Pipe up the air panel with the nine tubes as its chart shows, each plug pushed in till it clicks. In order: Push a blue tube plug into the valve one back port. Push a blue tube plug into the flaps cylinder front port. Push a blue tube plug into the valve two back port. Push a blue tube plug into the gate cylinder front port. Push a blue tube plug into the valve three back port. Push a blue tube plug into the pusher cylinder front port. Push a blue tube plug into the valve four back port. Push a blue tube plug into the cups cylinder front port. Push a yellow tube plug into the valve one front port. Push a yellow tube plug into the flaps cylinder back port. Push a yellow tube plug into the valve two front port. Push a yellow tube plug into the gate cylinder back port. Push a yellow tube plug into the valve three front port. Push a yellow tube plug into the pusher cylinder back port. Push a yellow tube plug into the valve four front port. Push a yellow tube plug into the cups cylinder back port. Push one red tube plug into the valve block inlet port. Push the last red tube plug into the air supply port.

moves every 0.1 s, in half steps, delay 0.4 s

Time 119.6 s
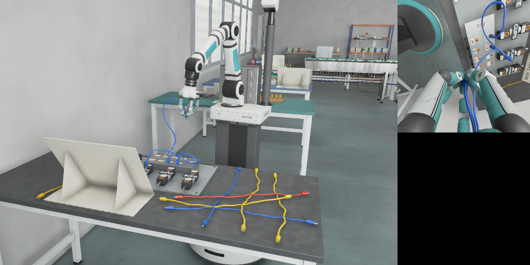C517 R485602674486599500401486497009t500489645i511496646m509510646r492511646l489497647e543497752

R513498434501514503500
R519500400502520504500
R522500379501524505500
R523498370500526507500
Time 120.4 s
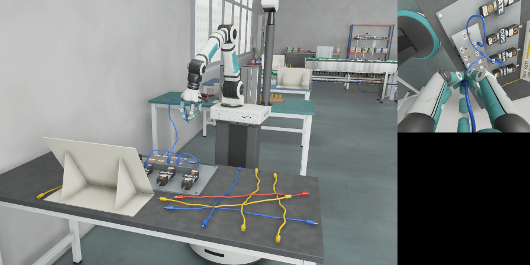C517 R488602653483598504402483510009t500489645i511496646m509510646r492511646l489497647e539502736

R514560416497516505500
R508582451498510503500
R501592482
R498592499
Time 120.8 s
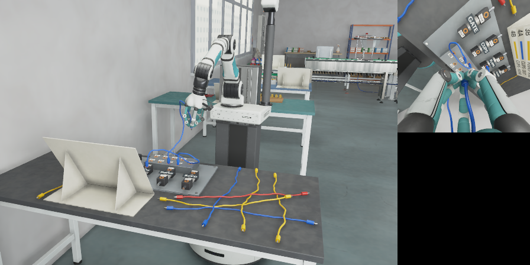C517 R493603624479597509407477530009t500489645i511496646m509510646r492511646l489497647e536517713

R498586503
R498574503
R499566502t500521486i472509477m480474476r519475477l531510475
R498558503t500519488i475508480m482477479r517477480l529509478
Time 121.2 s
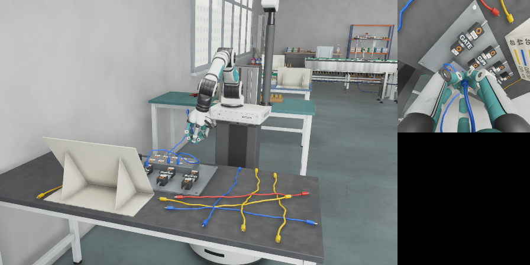C517 R495620611477597512411475538009t500489645i511496646m509510646r492511646l489497647e535531700

R498548503t500516490i478507484m484480483r515480484l525508482
R498526503
R499506502
R501498503
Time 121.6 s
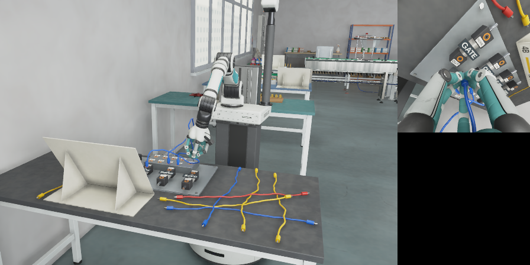C517 R495637611477597511411475538009t500489645i511496646m509510646r492511646l489497647e534537696

hold
hold
hold
hold
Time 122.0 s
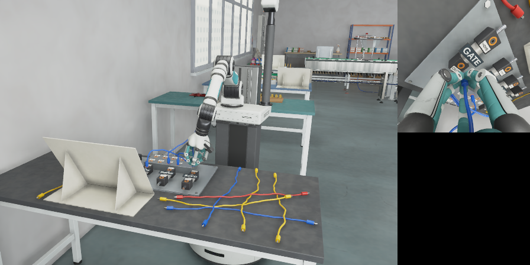C517 R495644611477597511411475538010t500489646i512496646m509510646r492511646l489496647e534540694

R498514503
R498528503502500501500
R498528503
R501520503
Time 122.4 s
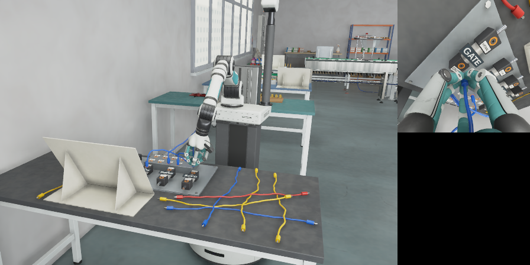C517 R495644611477597511411475538010t500489646i512496646m509510646r492511646l489496647e534540694

R500516504
R501514503
R499510502t500518488i475508481m482477480r517477481l528509479
Rt500521486i472509478m481475477r518475478l531510475
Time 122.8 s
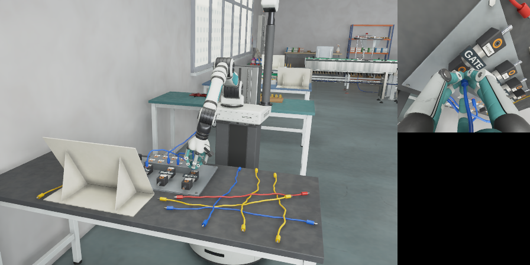C517 R495650611477597512411474537010t500489646i512496646m509510646r492511646l489496647e533543692

R498504503t500523483i470510474m479473473r520473474l534511471
hold
Rt500522484
R498506503
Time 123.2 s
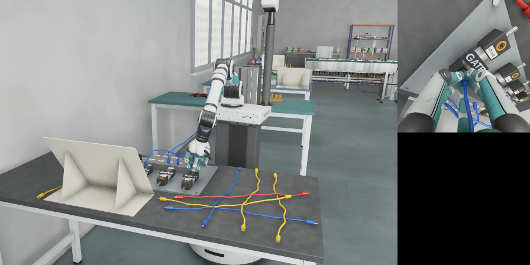C517 R495652611477597512411474537010t500489646i511496646m509510646r492511646l489496647e533544692

R498510503
hold
hold
R498512503
R498516503
